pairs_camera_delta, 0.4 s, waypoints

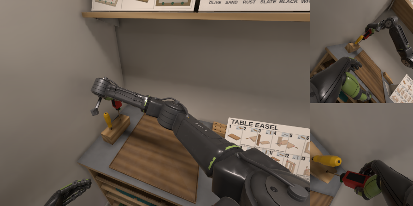R -231 -24 710, 38 23 90, -87 -23 43, 36, tips 15 21 124, 21 73 125, 4 71 126, -11 70 122, -28 68 109. L -227 307 408, 94 -5 35, 33 46 -82, 80, tips 15 1 124, 21 -95 125, 4 -95 125, -12 -95 122, -27 -96 106. Base. Head -32 36. Camera 642, 0 -81 -59

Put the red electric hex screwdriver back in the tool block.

R: position x=+0 y=+7 z=+4 rotation rx=+0.1 ry=+0.0 rz=+0.0 grip=-15 thumb thumb_x=+0 thumb_y=+41 thumb_z=-17 index index_x=-1 index_y=-22 index_z=-6 middle middle_x=+0 middle_y=-14 middle_z=-4 ring ring_x=+0 ring_y=-6 ring_z=-2 little little_x=+0 little_y=-2 little_z=+0 | L: position x=+0 y=+0 z=+0 grip=+1 thumb thumb_x=-1 thumb_y=+1 thumb_z=+0 index index_x=+0 index_y=+0 index_z=-1 middle middle_x=+0 middle_y=+0 middle_z=+0 ring ring_x=+0 ring_y=+0 ring_z=+0 little little_x=+0 little_y=+0 little_z=+0 | base forward=+0 left=+0 turn_left=+0.0
